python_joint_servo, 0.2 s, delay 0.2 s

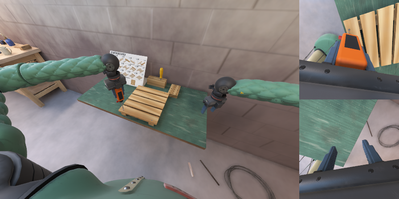R joints 97 62 -110 126 -96 77 -139, 605 -285 127, 0 0 -100, 39 -92 0, 61. L joints 83 67 -84 132 88 -92 113, 565 292 214, 0 1 -100, 74 -67 0, 42. Torso joints 685. Base. Head 11 45. Camera 138 14 646, 69 13 -71, 18 -98 0
right.servo_j([1.691, 1.087, -1.921, 2.202, -1.676, 1.336, -2.425])
right.gripper.move(0.061)
left.servo_j([1.454, 1.174, -1.461, 2.308, 1.529, -1.606, 1.966])
left.gripper.move(0.042)
torso.move(0.685)
base.move(0.000, 0.000, 0.000)
head.move(0.184, 0.790)

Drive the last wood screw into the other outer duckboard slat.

right.servo_j([1.693, 1.086, -1.920, 2.202, -1.674, 1.337, -2.425])
left.servo_j([1.436, 1.179, -1.470, 2.310, 1.510, -1.581, 1.955])
left.gripper.move(0.032)
torso.move(0.684)
head.move(0.183, 0.790)
